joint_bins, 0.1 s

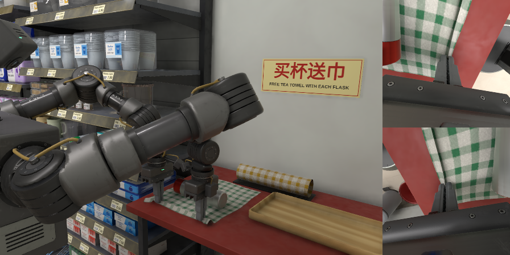R joints 117 31 -125 108 -62 16 73, 513 -247 14, 0 2 -100, 100 2 0, 2. L joints 116 -12 -123 83 -50 29 -79, 511 -67 15, 0 -6 -100, -100 -2 0, 2. Torso joints 568. Base. Camera -159 -772 466, 75 63 -20, 65 -76 1

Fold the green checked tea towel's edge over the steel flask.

130 127 129 125 126 132 126 8 130 128 128 126 127 132 126 8 128 128 128 128
